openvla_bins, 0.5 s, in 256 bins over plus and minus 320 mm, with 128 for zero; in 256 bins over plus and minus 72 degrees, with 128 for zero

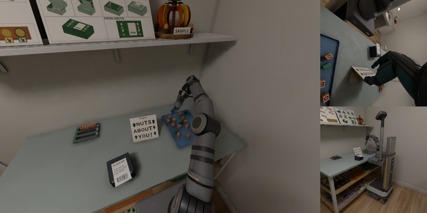R 83 33 715, -38 59 71, -46 55 -70, 18, tips 13 18 105, 13 61 105, 5 36 62. Base. Camera 677, 0 -79 -62

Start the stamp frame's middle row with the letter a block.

128 128 128 128 128 128 56 128 128 128 128 128 128 128 128 128 128 119 128
